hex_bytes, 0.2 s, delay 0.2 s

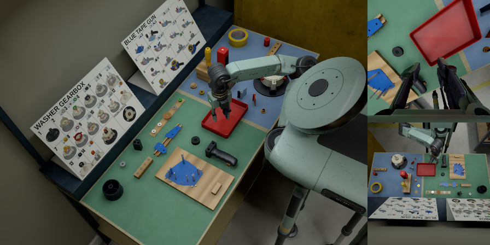R 37 1210 920, 1 100 0, 92 -1 40, 40. Base. Camera 1343, -8 80 59, 100 10 0

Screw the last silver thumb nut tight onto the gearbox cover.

91456C8097FD7F84AFAA4800800800
